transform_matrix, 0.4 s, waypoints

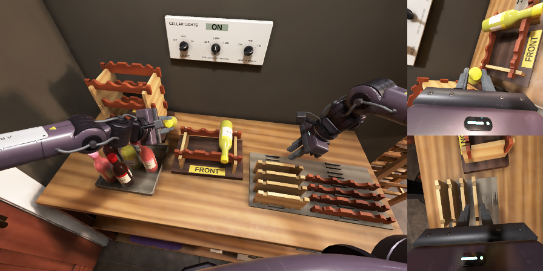R 433 -398 179, 13 31 -94, 93 -38 0, 23. L 608 7 236, 56 -61 -56, -69 3 -72, 28. Base. Head -12 50. Camera 132 -18 725, 62 -13 -77, -21 -98 0
right matrix: 0.354 0.926 0.130 0.433 0.871 -0.377 0.314 -0.398 0.340 0.001 -0.940 0.179; gripper: 0.023
left matrix: -0.460 -0.692 0.556 0.608 -0.788 0.031 -0.614 0.007 0.408 -0.721 -0.560 0.236; gripper: 0.028
base: 0.000 0.000 0.000
head: -0.211 0.874

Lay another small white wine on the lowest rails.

right matrix: 0.354 0.926 0.130 0.433 0.871 -0.377 0.314 -0.398 0.340 0.002 -0.941 0.179
left matrix: -0.686 -0.342 0.642 0.566 -0.697 0.054 -0.715 -0.050 0.210 -0.938 -0.275 0.216; gripper: 0.001
head: -0.209 0.874
